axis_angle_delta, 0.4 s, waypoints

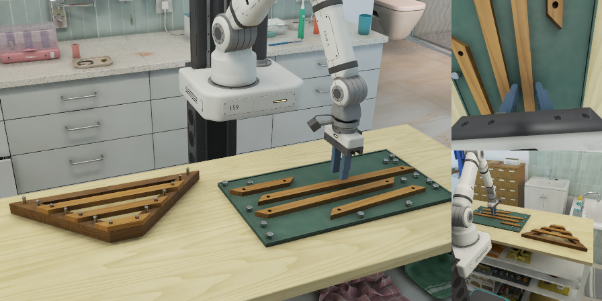R 555 101 52, 0 0 -100, -100 -1 0, 31. Base. Camera 1626 -635 746, -83 32 -45, 36 93 1

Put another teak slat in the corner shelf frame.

position: 0.0 -0.1 -2.9
